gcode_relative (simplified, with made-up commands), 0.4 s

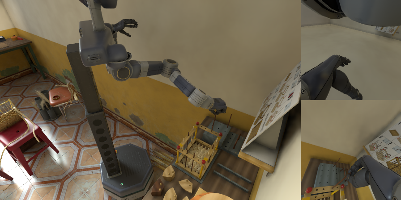R 535 -426 322, 24 7 -97, 97 6 24, 0, tips 16 42 122, 16 60 126, 5 51 122, -10 41 66, -21 39 59. L 280 318 601, 89 -2 -45, -35 58 -73, 96, tips 15 12 123, 21 -106 124, 4 -106 125, -13 -107 122, -28 -104 102. Base. Camera -6 -992 980, 23 76 -62, 95 -32 -5

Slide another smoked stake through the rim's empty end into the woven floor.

T1 G91 G1 X1.4 Y1.6 Z-84.2 A-0.2 B0.5 C0.1 S0.0
